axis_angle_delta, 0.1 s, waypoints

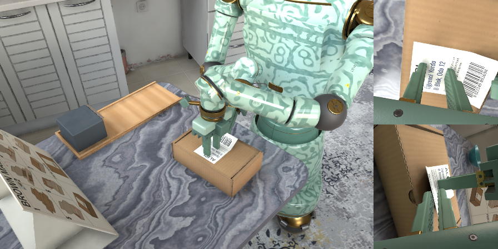R 488 37 97, 84 28 -46, 47 0 88, 8. L 568 48 82, 2 0 -100, -100 2 -2, 28. Base. Camera 1082 493 752, -52 -55 -65, -70 72 -5

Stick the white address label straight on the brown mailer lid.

right position: -0.2 -1.0 0.4; rotation: -0.02 -0.96 -0.26 0.4; gripper: 0.9
left position: 0.0 0.0 -0.6; rotation: -0.44 0.76 -0.48 0.2
base: 0.0 0.0 0.0
